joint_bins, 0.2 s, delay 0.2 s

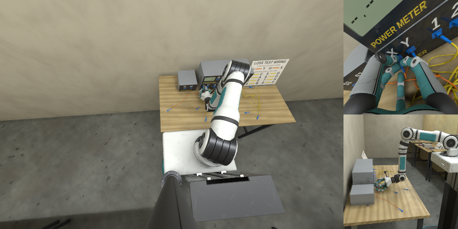R joints 25 77 104 158 72 -3, 648 -177 49, 94 -5 -33, -33 -3 -94, 43, tips 0 -20 146, 9 -2 145, 21 28 147, -20 28 147, -8 -2 144. Torso joints 867. Base. Camera 3 181 950, 41 -3 -91, -8 -100 0

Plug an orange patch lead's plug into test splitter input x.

128 127 128 128 127 128 71 128 128 128 128 128 128 128 128 128 128 128 128 128 127 128 128 128 128 128
